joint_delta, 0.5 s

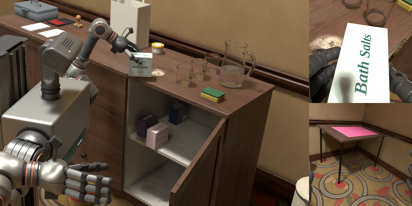R joints -7 64 72 120 -79 72 -107, 391 -473 609, 94 33 -9, 34 -91 25, 126, tips 0 -75 145, 23 74 147, 0 74 147, -23 74 147. L joints -48 49 117 115 -88 102 -95, 210 647 482, 77 21 -61, 27 -96 0, 55, tips 0 38 145, 23 -33 147, 0 -34 147, -23 -36 146. Torso joints 386. Base. Camera 640 -1293 1240, -15 88 -45, 98 20 7

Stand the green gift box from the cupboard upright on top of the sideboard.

R500503501498501501501500 L465516544370354495469485t500487498i500508499m500508499r500505500 T498 B500500500
